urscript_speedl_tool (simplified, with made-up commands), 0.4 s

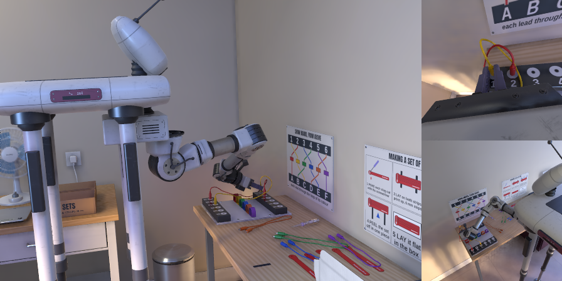R 205 543 1950, 81 47 35, 40 1 -92, 11. Base. Camera 608, -1 16 99, 100 5 0

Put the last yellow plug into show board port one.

speedl(in_tool([-0.024, 0.000, 0.013, 0.00, 0.00, 0.00]), a=5)
rq_move(255)
set_base([0.000, 0.000, 0.000])
